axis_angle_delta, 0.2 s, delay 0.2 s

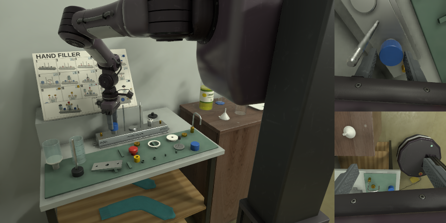R 420 -332 362, -1 0 -100, -96 -26 1, 110. L 544 335 83, 0 0 -100, -91 41 0, 45. Camera -404 382 531, 88 -28 -39, -31 -95 1

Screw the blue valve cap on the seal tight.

right position: 0.0 0.0 0.0
left position: -0.3 0.0 -0.1; rotation: 0.00 0.00 1.00 50.7
